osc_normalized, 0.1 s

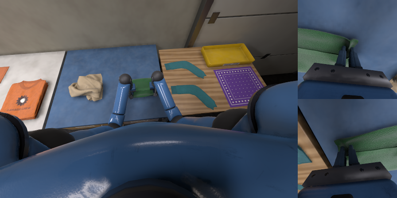R 471 -99 821, 8 0 -100, 0 100 0, 13. L 469 102 821, 7 0 -100, -1 100 0, 14. Base. Head -6 67. Camera 87 -6 1570, 38 -4 -92, -11 -99 0

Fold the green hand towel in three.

[-0.003, 0.008, 0.000, 0.000, -0.001, 0.006, 0.86, 0.000, -0.008, 0.003, 0.000, 0.000, 0.000, 0.84, 0.000, 0.000, 0.000, 0.000, 0.000]
